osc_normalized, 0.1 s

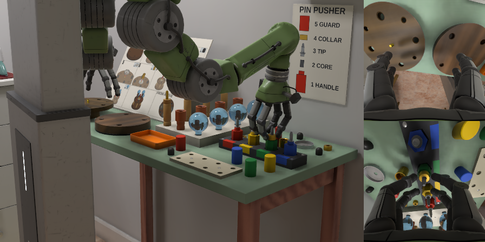R 453 -86 69, -1 15 -99, -100 -7 0, 27, tips 18 -21 147, 18 22 147, -18 21 146, -18 -21 147. L 196 494 109, 0 0 -100, 34 -94 0, 126, tips 18 74 147, 18 -74 147, -18 -74 147, -18 74 147. Base. Camera -422 -1125 448, 49 84 -25, 86 -50 0

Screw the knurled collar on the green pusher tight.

[-0.001, 0.006, -0.004, 0.007, -0.009, 0.014, 0.57, 0.000, 0.000, 0.000, 0.000, 0.000, 0.000, 0.000, 0.000, 0.000, 0.000, 0.000, 0.000, 0.000, 0.000, 0.000, 0.000, 0.000, 0.000, -1.00, 0.000, 0.000, 0.000, 0.000, 0.000, 0.000, 0.000, 0.000, 0.000, 0.000, 0.000, 0.000, 0.000, 0.000, 0.000]
